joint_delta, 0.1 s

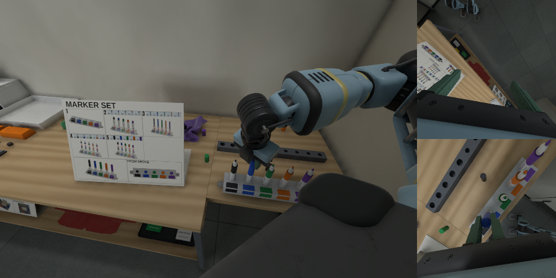R joints 142 63 -120 134 -95 90 148, 378 -325 138, 5 -26 -96, -98 -18 0, 19. L joints 4 141 41 73 134 -107 19, 463 375 490, 0 0 -100, 0 100 0, 110. Torso joints 410. Base. Head -31 42. Camera 182 -42 523, 64 -38 -67, -51 -86 0

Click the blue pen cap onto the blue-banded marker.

R491502495498489492498481 L497504501496501500499500 B500500500
